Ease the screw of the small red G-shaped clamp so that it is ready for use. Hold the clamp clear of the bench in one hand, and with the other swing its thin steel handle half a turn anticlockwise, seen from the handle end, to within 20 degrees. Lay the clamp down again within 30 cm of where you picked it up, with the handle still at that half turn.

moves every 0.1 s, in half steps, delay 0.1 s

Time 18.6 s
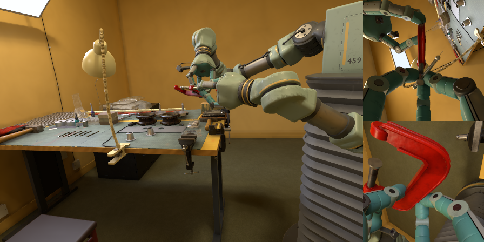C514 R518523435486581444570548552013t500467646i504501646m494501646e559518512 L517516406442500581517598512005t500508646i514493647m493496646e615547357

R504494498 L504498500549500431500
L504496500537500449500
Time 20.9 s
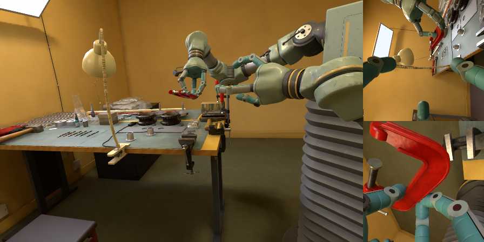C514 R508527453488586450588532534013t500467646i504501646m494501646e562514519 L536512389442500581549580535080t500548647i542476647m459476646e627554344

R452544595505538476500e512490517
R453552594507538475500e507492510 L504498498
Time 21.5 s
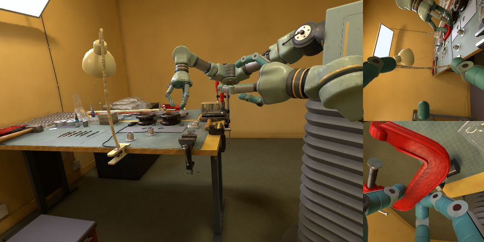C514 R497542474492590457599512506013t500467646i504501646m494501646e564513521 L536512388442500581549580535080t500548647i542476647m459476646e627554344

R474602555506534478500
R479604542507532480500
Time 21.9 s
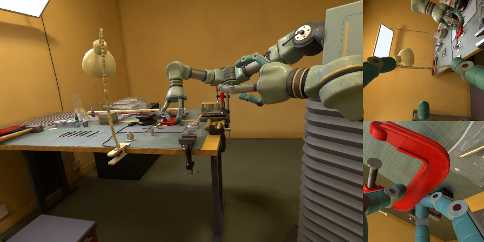C514 R492560483496592461599498486013t500467646i504501646m494501646e563518517 L536512388442500581549580535080t500548647i542476647m459476646e627554344

R499560509
R500544504t500527488
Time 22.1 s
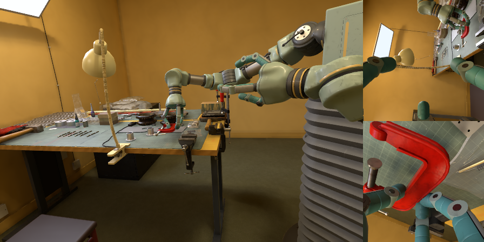C514 R491569485497592462598496482013t500467646i504501646m494501646e563521515 L536512388442500581549580535080t500548647i542476647m459476646e627554344

R502528504501500502500
R503520501
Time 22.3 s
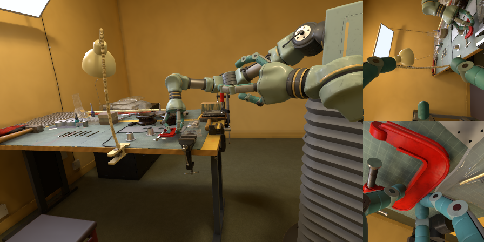C514 R491572485497592462598496482013t500467646i504501646m494501646e563522515 L536512388442500581549580535080t500548647i542476647m459476646e627554344

R504512498
R504506498
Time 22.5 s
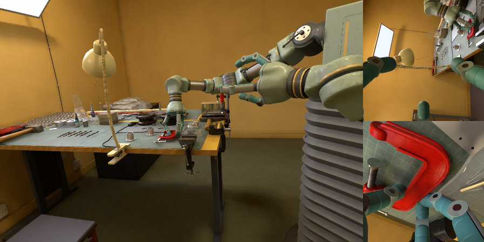C514 R491574485497592462598496482013t500467646i504501646m494501646e563523514 L536512388442500581549580535080t500548647i542476647m459476646e627554344

hold
hold
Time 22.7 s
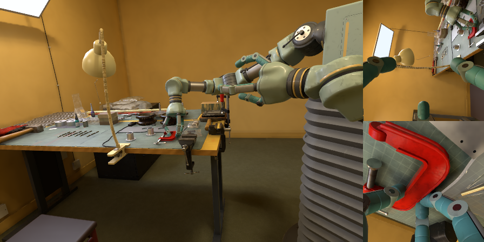C514 R491575485497592462598496482013t500467646i504501646m494501646e563524514 L536512388442500581549580535080t500548647i542476647m459476646e627554344

hold
R503498501t500493500i498500496m503500496
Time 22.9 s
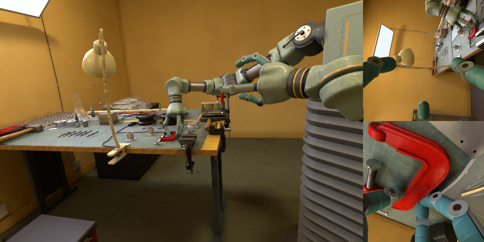C514 R491575485497592462598496482013t500467646i504501646m494501646e563524514 L536512388442500581549580535080t500548647i542476647m459476646e627554344

Rt500490500i507505500m493506500
Rt500488500
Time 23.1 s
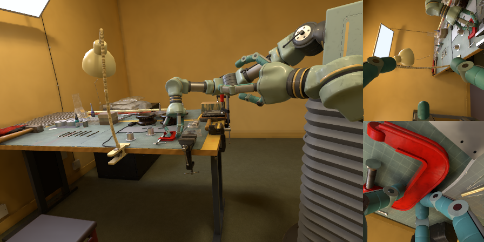C514 R491575485497592462598496482022t500460646i507503645m492504646e563524514 L536512388442500581549580535080t500548647i542476647m459476646e627554344

Rt500492500i507506502m494505501
Rt500501501
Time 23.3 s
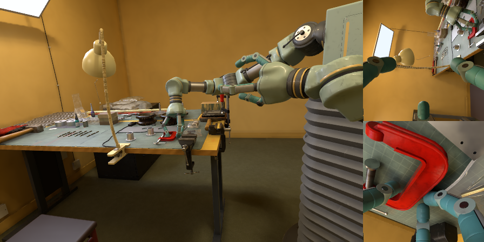C514 R491575485496592462598497482030t500455646i509505645m488506646e563524514 L537512388442500581549580535080t500548647i542476647m459476646e627554344

Rt500505501i506504502
R504498498t500506500i509506502
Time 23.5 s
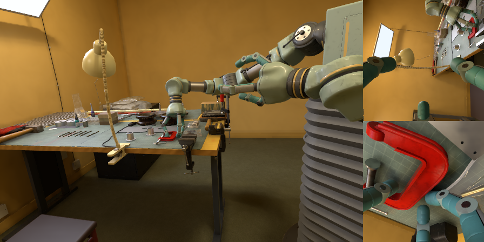C514 R491575485496592462598497482030t500458646i510506646m487507647e563524514 L536512388442500581549580535080t500548647i542476647m459476646e627554344

Ri512507503
Rt500502500i514508504
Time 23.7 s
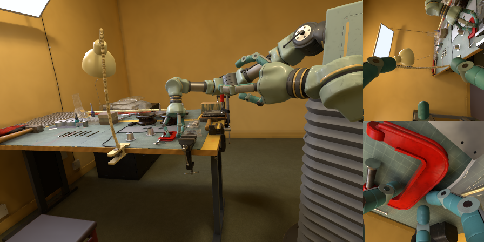C514 R491574485496592462598497482030t500461646i513508645m487507647e563523514 L536512388442500581549580535080t500548647i542476647m459476646e627554344

Ri514507505
Ri512505505
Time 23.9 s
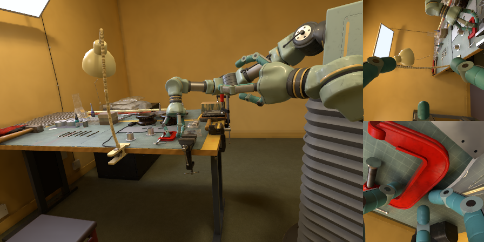C514 R491574485496592462598497482031t500461646i515509646m487507647e563523514 L537512388442500581549580535080t500548647i542476647m459476646e627554344

Ri508502504
Ri505500504
R504500500t500506500i514507500m486508500
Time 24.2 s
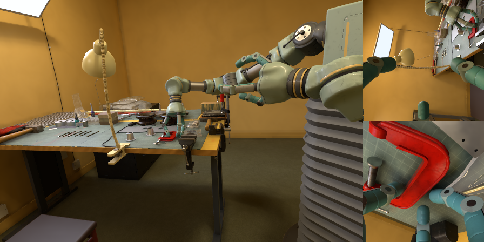C514 R491574485496592462598497482031t500462646i515509646m487507647e563523514 L537512388442500581549580535080t500548647i542476647m459476646e627554344

R504490500t500503500i521511499m482510500
R503472501i524513499
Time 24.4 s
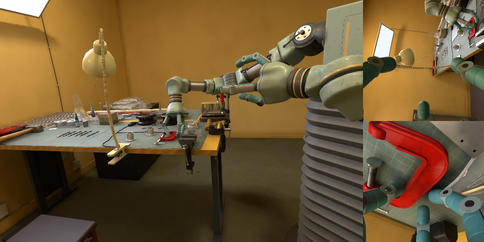C514 R491574485496592462598497482040t500464647i519512645m478512647e563523514 L536512388442500581549580535080t500548647i542476647m459476646e627554344

R504446505502500499500i522512500
R504422509503500501500
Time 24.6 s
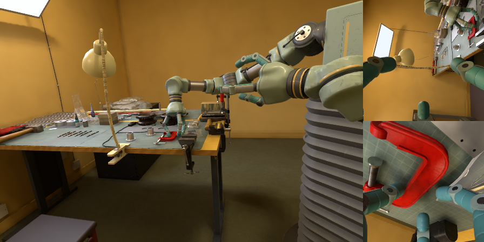C514 R491571486497593462598496482057t500464647i535520645m470517647e563522515 L536512388442500581549580535080t500548647i542476647m459476646e627554344

R505410517510504509500i499499501m499501500
R505412526518506516500i493496501
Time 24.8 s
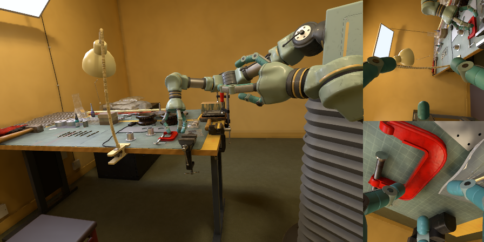C514 R491566486496593463598497482062t500464646i540523645m469517647e563518518 L536512388442500581549580535080t500548647i542476647m459476646e627554344

R505422533524510520500i492495501
R504428535525510522500
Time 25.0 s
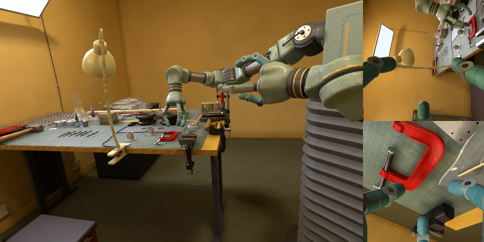C514 R491559489491595469598503480058t500464646i534520646m469517647e565514522 L536512388442500581549580535080t500548647i542476647m459476646e627554344

R506434534524510520500
R505440531521508519500
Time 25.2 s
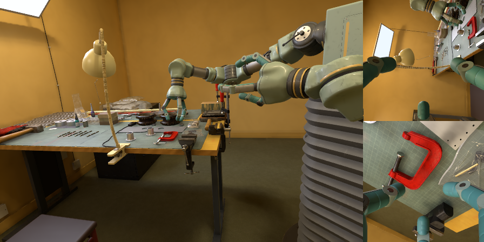C514 R491552493482596478596513477055t500464646i532518646m469517647e567511525 L537512388442500581549580535080t500548647i542476647m459476646e627554344

R504452524517506514500e513464525
R504464515513504510500e508468518
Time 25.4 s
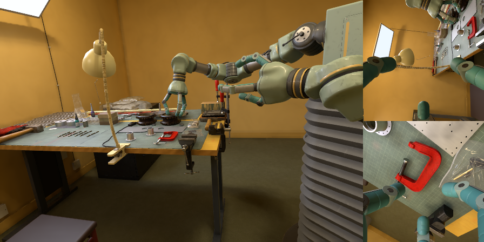C514 R491548495478596483595518476055t500464646i531518646m469517647e569508528 L536512388442500581549580535080t500548647i542476647m459476646e627554344

R504478509507502506500e502476510
R503488503
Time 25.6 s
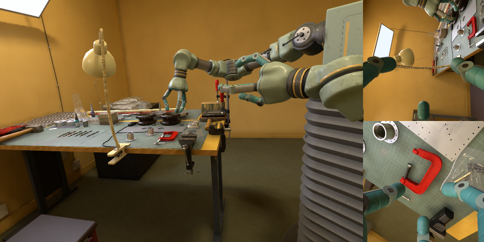C514 R491545497475596487595521476055t500464646i531518646m469517647e569505529 L536512388442500581549580535080t500548647i542476647m459476646e627554344

hold
hold
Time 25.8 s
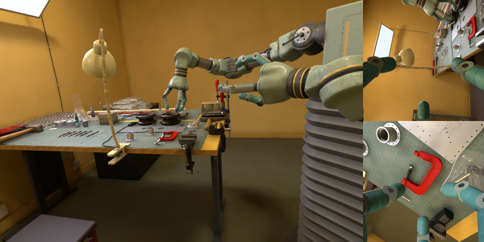C514 R490545497474596487594522476055t500464646i531518646m469517647e569505529 L536512388442500581549580535080t500548647i542476647m459476646e627554344

hold
hold
